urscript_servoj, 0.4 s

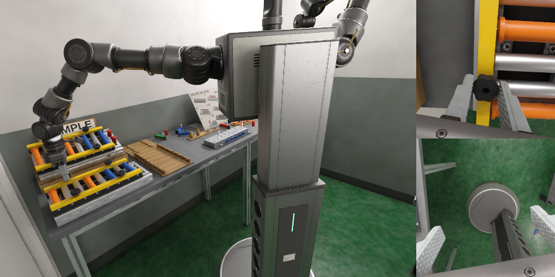R joints 170 33 -147 144 -44 37 -138, 318 -283 423, 0 0 -100, -62 -78 0, 110. L joints -44 108 -57 69 15 33 -138, 149 829 101, 0 0 -100, -92 -40 0, 31. Torso joints 807. Base. Camera -682 345 525, 92 -13 -38, -17 -98 -7
servoj([2.9620, 0.5825, -2.5575, 2.5091, -0.7630, 0.6508, -2.4143]) # right
rq_move(0) # right
servoj([-0.7734, 1.8799, -0.9938, 1.1997, 0.2604, 0.5784, -2.4169]) # left
rq_move(184) # left
set_torso([0.807])
set_base([0.000, 0.000, 0.0000])

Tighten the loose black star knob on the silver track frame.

servoj([-0.8212, 1.8862, -0.9861, 1.1929, 0.3083, 0.5750, -2.5607]) # left
rq_move(255) # left
set_base([0.000, 0.000, -0.0003])
